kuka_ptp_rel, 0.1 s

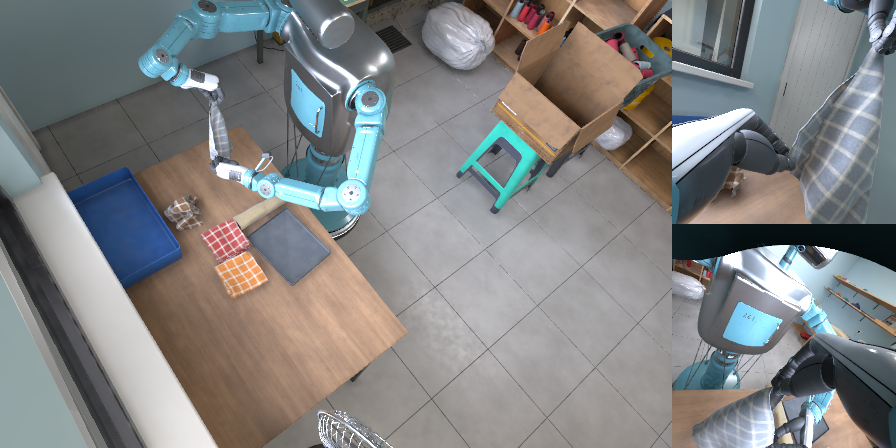R joints 116 9 -95 48 151 -113 -88, 468 -63 360, -22 -1 -98, -79 59 17, 0, tips 11 42 125, 20 47 124, 4 52 126. L joints 77 46 -94 103 43 5 86, 514 15 173, -13 -89 -44, -93 27 -27, 0, tips 13 -42 125, 17 -53 126, 4 -50 125. Torso joints 256. Base. Camera 932 908 1505, -39 -31 -87, -78 61 13

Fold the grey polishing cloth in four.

R: PTP_REL {A1 0.08, A2 0.92, A3 -0.59, A4 0.86, A5 0.28, A6 0.67, A7 0.02}
L: PTP_REL {A1 2.96, A2 1.39, A3 -1.39, A4 1.74, A5 0.63, A6 -2.92, A7 0.53}
